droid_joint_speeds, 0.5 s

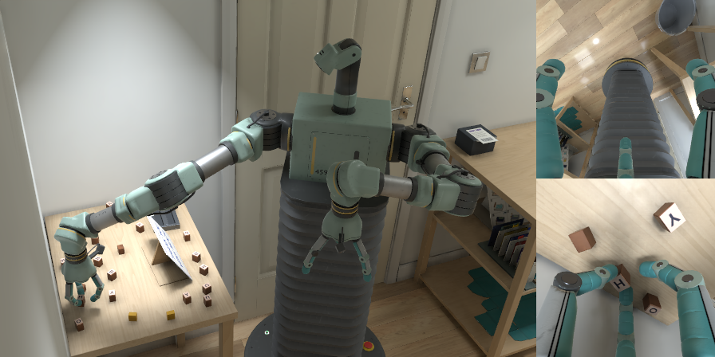R joints 85 33 126 49 50 73 42, 412 -682 42, 0 0 -100, 78 62 0, 28, tips 0 -20 147, 23 14 147, -16 10 147. L joints 103 15 -81 89 -123 128 -29, 487 20 358, 0 0 -100, 50 -87 0, 142, tips 0 82 147, 71 -41 147, -71 -41 147. Torso joints 419. Base. Camera 1648 -18 1361, -82 -10 -56, -14 99 4

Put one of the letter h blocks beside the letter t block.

[0.71, -0.10, -0.31, 1.22, 0.11, -0.20, -0.36, 0.91, 0.000, 0.000, 0.000, 0.000, 0.000, 0.000, 0.000, 0.000, 0.000, 0.00, 0.00, 0.00, 0.00, 0.00, 0.00, 0.00, 0.00, 0.000, 0.000, 0.000, 0.000, 0.000, 0.000, 0.000, 0.000, 0.000, -0.001, 0.000, 0.000, 0.000]
